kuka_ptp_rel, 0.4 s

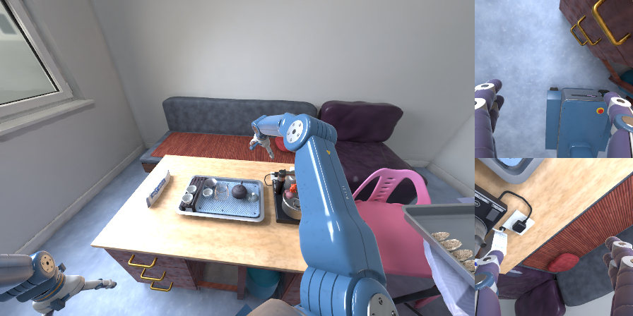R joints 128 39 55 -49 -43 -12, 650 -657 250, 29 -43 -85, 96 14 25, 126, tips 0 -75 145, 12 74 147, -12 74 147. L joints 126 0 97 0 -28 90, 546 225 81, 0 0 -100, 0 -100 0, 126, tips 0 75 145, 12 -74 147, -12 -74 147. Torso joints 563. Camera 144 -55 741, 63 -52 -58, -63 -78 1

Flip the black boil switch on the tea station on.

END
